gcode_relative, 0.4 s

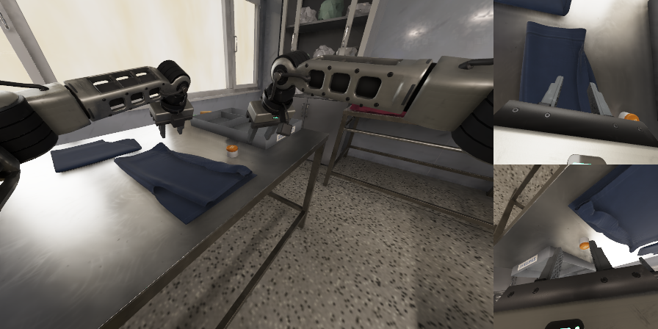R 602 62 149, 45 32 -84, -58 82 0, 50. L 623 367 139, 37 46 -81, 79 -61 1, 47. Base. Head 10 30. Camera 129 16 326, 85 15 -50, 17 -98 0

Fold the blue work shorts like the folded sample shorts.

T2 G91 G1 X-43.5 Y-34.5 Z-7.3 A-6.0 B4.3 C3.5 S46.9
